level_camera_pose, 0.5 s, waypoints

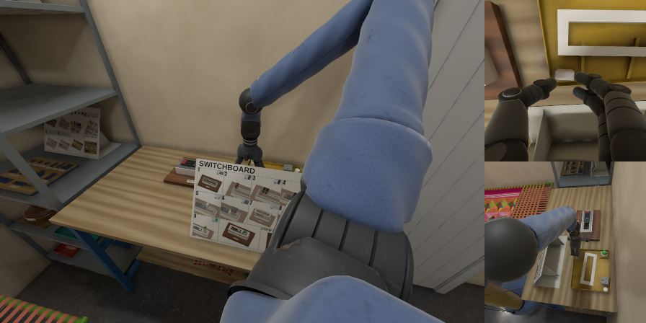R 30 564 654, -1 100 0, 93 1 -36, 30, tips 0 -27 176, 15 26 178, -15 26 178. Head -58 36. Camera 649, 0 59 81, 100 0 0
R507641413499600500593501464030t500500500i500500500m500500500 E500500

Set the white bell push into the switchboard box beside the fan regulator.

R507650414499600500593501464030i500499500 E501500
